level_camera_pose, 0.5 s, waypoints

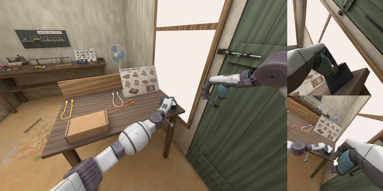R 333 290 437, -5 99 16, -25 -17 95, 24, tips 21 36 154, 30 80 155, 6 80 155. L 223 513 691, 42 53 74, -26 85 -46, 0, tips 22 -49 152, 24 -69 155, 8 -54 84. Base. Head 0 31. Camera 1414, 0 52 85, 100 0 0
R583572359495599516475483595024t500500500i500500500m500500500 L556628423542553574474585454000t500500500i500500500m500500500 B500500500 E500500

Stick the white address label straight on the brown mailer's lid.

L556619425542553574474585454000t501488496i503518493m500499496
